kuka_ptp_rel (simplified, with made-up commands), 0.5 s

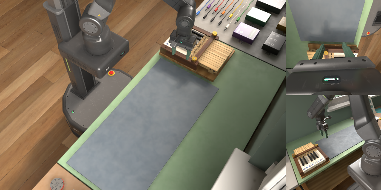R joints -23 30 95 0 54 106, 488 114 168, 0 0 -100, -99 -13 0, 60. Torso joints 405. Base. Camera 918 -766 1258, -33 45 -83, 81 59 -1

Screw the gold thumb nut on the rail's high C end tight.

PTP_REL {A1 10.44, A2 -9.38, A3 6.19, A4 -0.30, A5 3.41, A6 -0.75}
